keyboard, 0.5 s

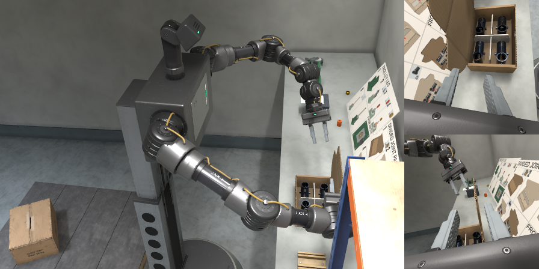R 409 1149 1139, 17 0 98, 98 0 -17, 40. L 407 1184 1431, 11 74 -66, -91 34 23, 40. Base. Camera 1394, -5 62 79, 100 7 0

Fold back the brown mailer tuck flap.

R> d1 w6 L> d3 s1 k1 q1 j1
